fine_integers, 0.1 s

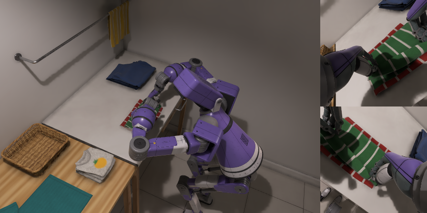R 467 -103 855, -41 0 -91, 90 14 -41, 0, tips 13 45 122, 23 53 125, 2 55 125, -13 48 122. L 489 88 870, -14 0 -99, -98 13 14, 0, tips 20 -52 120, 26 -61 127, 5 -48 122, -13 -51 122. Base. Camera -20 1036 2032, 27 -67 -69, -90 -42 5
46738,-10335,85530,-18382,-21114,3964,0,1310,4524,12185,2293,5330,12531,222,5480,12549,-1260,4786,12195,48897,8785,86963,19960,-22817,-1399,0,2031,-5186,12005,2573,-6110,12672,482,-4788,12167,-1282,-5111,12175,0,0,0

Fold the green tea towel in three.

46946,-10273,86180,-18831,-21642,3223,0,1910,7324,10585,1901,3237,11529,445,4201,11947,-1256,4847,12188,48954,8702,87563,19963,-22823,-1394,0,1971,-7358,10697,1936,-3600,11566,488,-4522,12022,-1281,-5105,12175,-1,0,1
